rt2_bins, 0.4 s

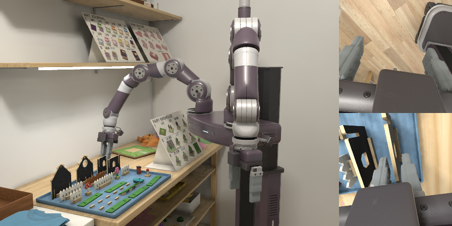R 477 -412 88, 18 19 -97, 71 -70 0, 21. L 239 499 201, 0 0 -100, 0 -100 0, 94. Base. Camera 743 1289 550, -34 -93 -14, -94 34 -1

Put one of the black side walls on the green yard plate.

0 128 129 127 128 128 128 198 128 128 128 128 128 128 0 128 128 128
